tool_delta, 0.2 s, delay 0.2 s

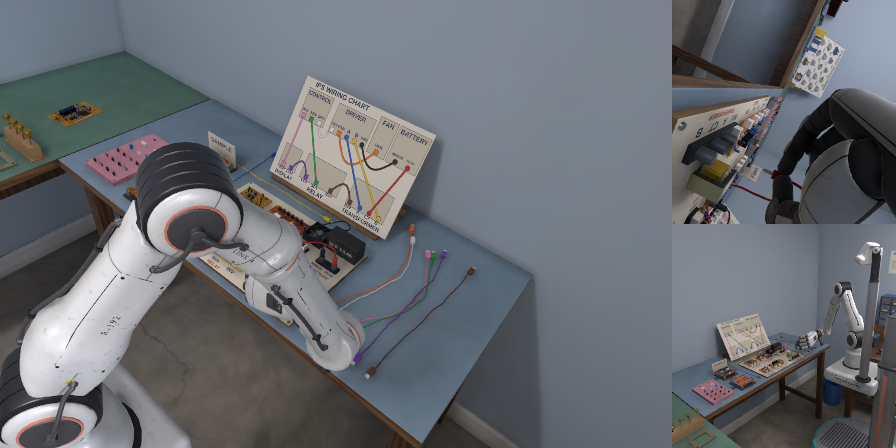R -42 788 727, 6 27 96, -100 3 5, 0, tips 25 54 155, 27 77 157, 9 64 90, -15 60 81, -31 59 73. Base. Camera 1719, 7 66 74, 99 -11 0

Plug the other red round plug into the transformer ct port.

R500501501500500500500t502512494i502488493m500500499r500501499l501500500 B500500500
